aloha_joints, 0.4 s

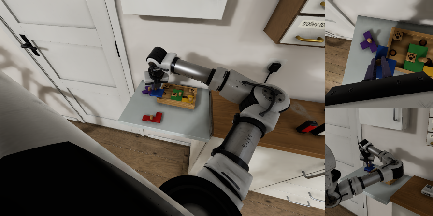R joints 17 99 -82 110 -98 78 52, 665 357 101, 30 29 -91, 69 -73 -1, 15. Torso joints 582. Camera 236 42 521, 56 36 -75, 53 -85 0
[0.291, 1.723, -1.437, 1.918, -1.713, 1.368, 0.912, 0.13, 0.582]

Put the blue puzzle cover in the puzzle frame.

[0.346, 1.700, -1.453, 1.845, -1.723, 1.337, 0.791, 0.00, 0.582]
